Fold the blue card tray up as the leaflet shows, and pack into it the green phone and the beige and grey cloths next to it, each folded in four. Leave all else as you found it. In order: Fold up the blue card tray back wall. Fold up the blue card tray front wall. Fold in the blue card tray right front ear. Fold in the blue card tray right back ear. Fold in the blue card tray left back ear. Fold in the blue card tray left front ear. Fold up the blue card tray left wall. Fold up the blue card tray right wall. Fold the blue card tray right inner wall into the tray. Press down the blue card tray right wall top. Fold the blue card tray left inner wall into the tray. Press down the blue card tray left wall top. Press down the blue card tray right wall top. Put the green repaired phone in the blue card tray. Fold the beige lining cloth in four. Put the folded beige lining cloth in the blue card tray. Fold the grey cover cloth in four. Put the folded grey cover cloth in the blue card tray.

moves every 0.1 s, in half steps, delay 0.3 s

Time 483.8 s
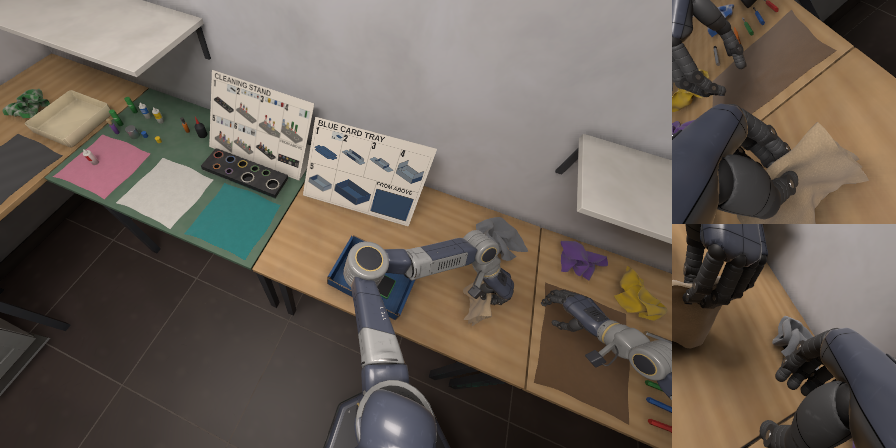C560 R662715304495598520473479594040t515520624i521574625m504574625r488575622l473576609e699648199 L619719317499600500410500544000t516456622i521441625m504442625r487446622l472443609e522663316

L440452513500504500500e457480491
L435460514
L434470511498502499500
L434484509
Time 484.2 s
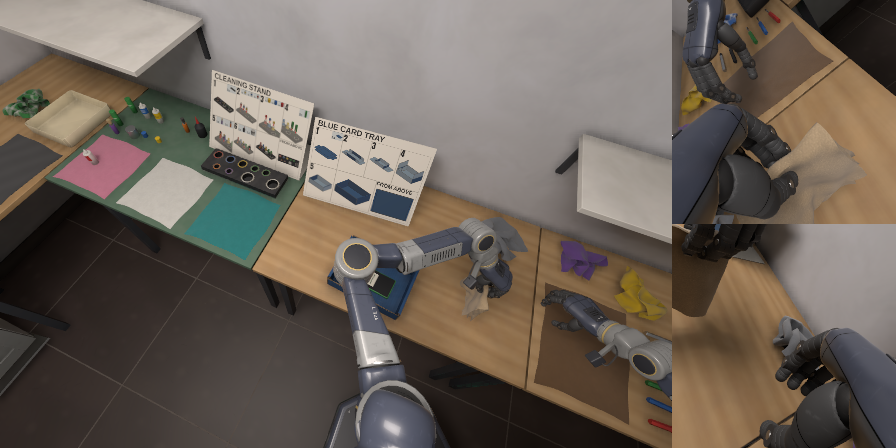C560 R662715304494598520473479594040t515520624i521574625m504574625r488575622l473576609e699648199 L612709319500600500411500545000t516456622i521441625m504442625r487446622l472443609e515658315

L436494510498502499500e455502484
L437500508e453504482
L434502505500504500500e454508480
L432502504e454510478
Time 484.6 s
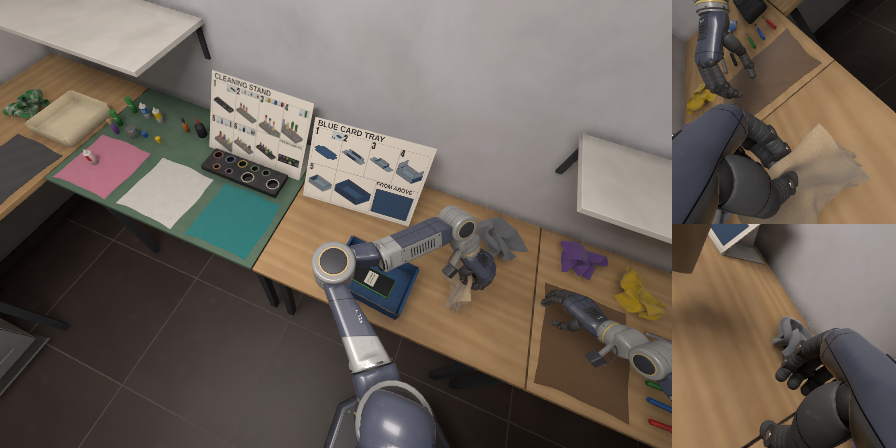C560 R662715304494598520473479594040t515520624i521574625m504574625r488575622l473576609e699648199 L596702322500600499412501547000t516456622i521441625m504442625r487446622l472443609e501657311

L432502504498502499500e455512476
L436502504e458510475
L443504502499502498500e463508476
L456502501
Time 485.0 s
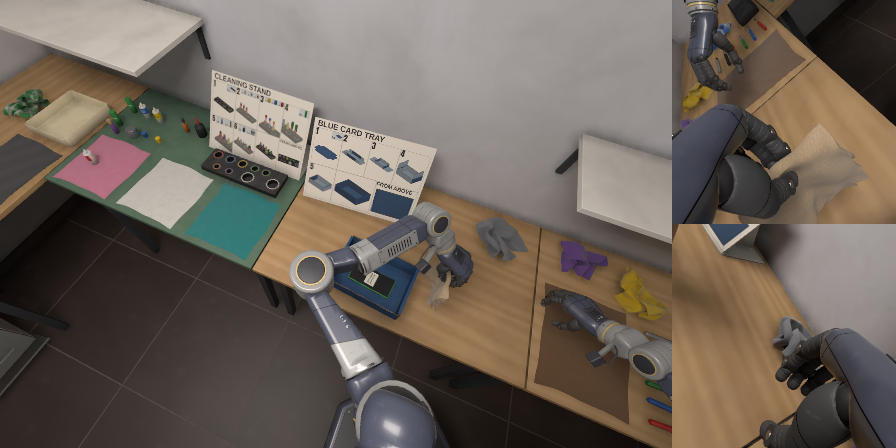C560 R662715304495598520473479594040t515520624i521574625m504574625r488575622l473576609e699647200 L581703324501600499412501548000t516456622i521441625m504442625r487446622l472443609e490659305

L470500501
L485500500
hold
L498498499
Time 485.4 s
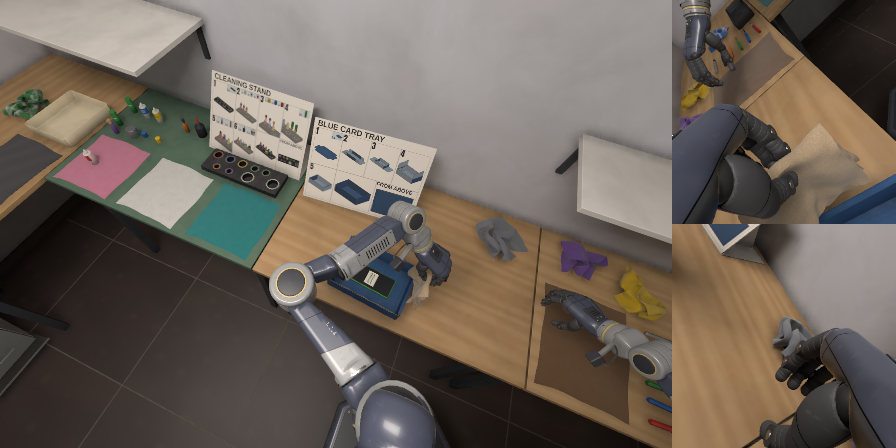C560 R661715304495598520473479594040t515520624i521574625m504574625r488575622l473576609e699647200 L571704325503600498413503549000t516456622i521441625m504442625r487446622l472443609e484660301

hold
hold
hold
L501500498
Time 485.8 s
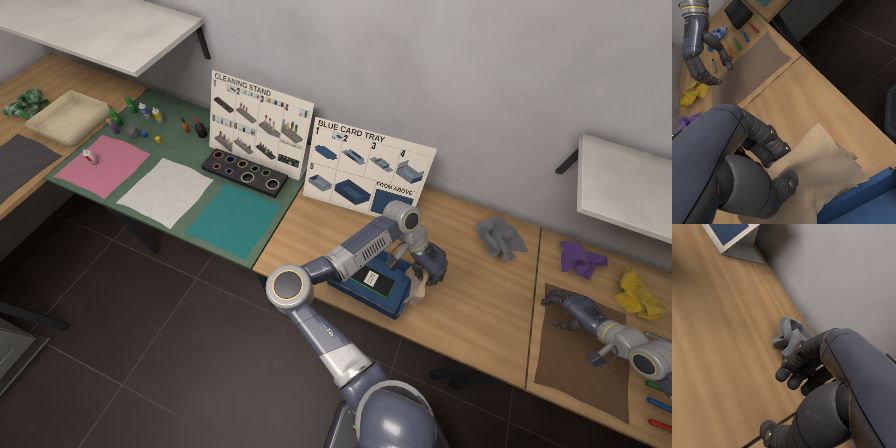C560 R662715304495598520473479594040t515520624i521574625m504574625r488575622l473576609e699647200 L569704325502600498413503549000t516456622i521441625m504442625r487446622l472443609e483660301

hold
hold
hold
hold
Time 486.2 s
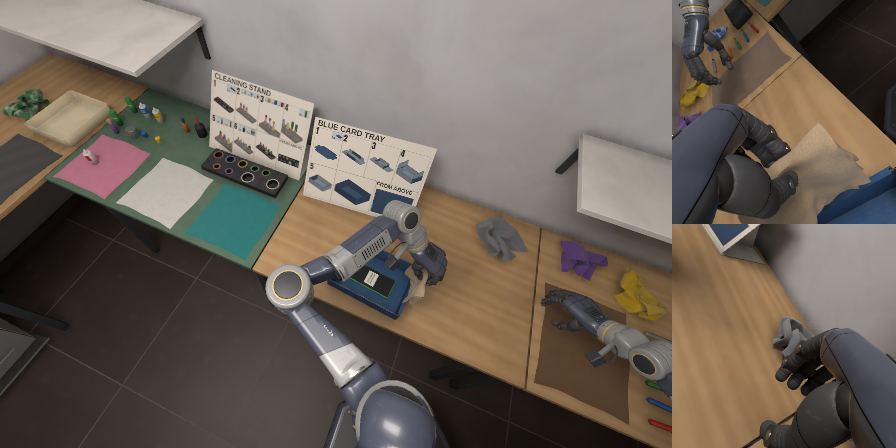C560 R662715304495598520473479594040t515520624i521574625m504574625r488575622l473576609e699647200 L569704325502600498413503549000t516456622i521441625m504442625r487446622l472443609e483660301

hold
hold
L493498502500502500500
L483500507499506502500
